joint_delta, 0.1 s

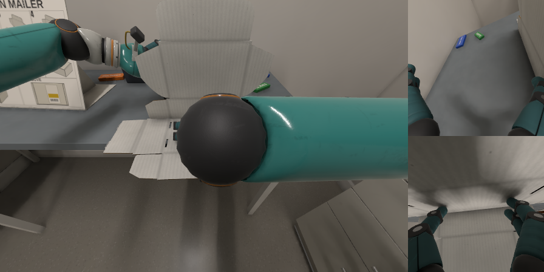R joints 54 26 -76 112 -4 -90 2, 444 0 781, 75 6 -66, -2 100 6, 107, tips 0 -62 146, 12 63 146, -12 61 146. L joints 49 33 -24 70 97 -51 -7, 625 88 862, 39 -83 -41, -85 -15 -51, 126, tips 0 101 127, 12 -102 129, -12 -102 129. Torso joints 466. Base. Head 0 45. Camera 188 0 1018, 71 0 -70, 0 -100 0

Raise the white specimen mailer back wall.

R504490490480506487487485t500501500i500488503m500500500 L509505494518504463442500t500504495i500500500m500500500 B500500500
